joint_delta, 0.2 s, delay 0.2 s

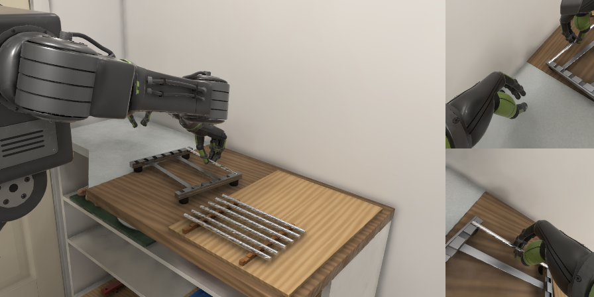R joints 75 0 -100 58 39 -66 87, 624 26 36, 7 -2 -100, 98 -19 7, 5, tips 15 37 124, 23 56 125, 6 56 125, -10 43 56, -22 42 51. L joints 95 57 -119 93 65 -26 37, 576 287 96, 10 -4 -99, -95 30 -10, 14, tips 15 -32 125, 24 -61 126, 6 -61 126, -10 -40 66, -22 -39 60. Torso joints 458. Base. Camera -238 -731 524, 72 59 -37, 65 -76 4

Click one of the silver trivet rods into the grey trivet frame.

R499498500496500502499499t500499500i500501500m500501500r500500500l501499500 L500500500500500500500501t500500500i500500499m500500499r500500500l500500500
